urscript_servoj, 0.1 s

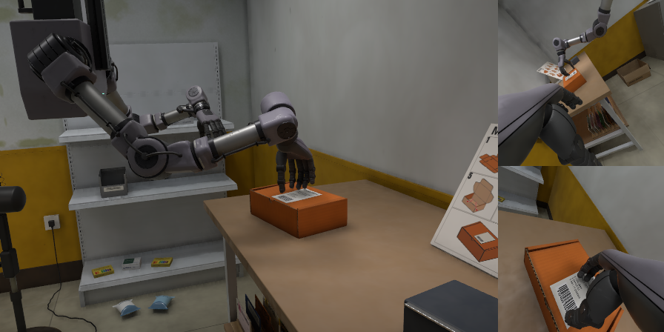R joints 37 22 70 -137 91 126, 595 -273 106, -8 -9 -99, 63 76 -12, 61, tips 15 9 125, 24 85 125, 5 87 126, -14 85 122, -36 85 110. L joints 8 45 104 -92 83 122, 411 255 154, 6 -17 -98, -30 94 -17, 96, tips 15 12 123, 26 -104 125, 5 -106 125, -16 -106 122, -40 -102 103. Torso joints 482. Base. Camera 346 -1309 387, 14 97 -21, 99 -15 -5
servoj([0.6480, 0.3815, 1.2171, -2.3835, 1.5883, 2.2011]) # right
rq_move(92) # right
set_thumb([0.015, 0.009, 0.125]) # right
set_index([0.024, 0.085, 0.125]) # right
set_middle([0.005, 0.087, 0.126]) # right
set_ring([-0.014, 0.085, 0.122]) # right
set_little([-0.036, 0.085, 0.110]) # right
servoj([0.1342, 0.7824, 1.8129, -1.6131, 1.4430, 2.1270]) # left
rq_move(0) # left
set_thumb([0.015, 0.012, 0.123]) # left
set_index([0.026, -0.104, 0.125]) # left
set_middle([0.005, -0.106, 0.125]) # left
set_ring([-0.016, -0.106, 0.122]) # left
set_little([-0.040, -0.102, 0.103]) # left
set_torso([0.482])
set_base([0.000, 0.000, 0.0000])

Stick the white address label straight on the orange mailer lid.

servoj([0.6130, 0.3961, 1.1902, -2.2624, 1.4607, 2.1620]) # right
rq_move(95) # right
set_index([0.024, 0.084, 0.126]) # right
set_middle([0.005, 0.085, 0.126]) # right
set_index([0.026, -0.105, 0.125]) # left
set_little([-0.039, -0.102, 0.103]) # left
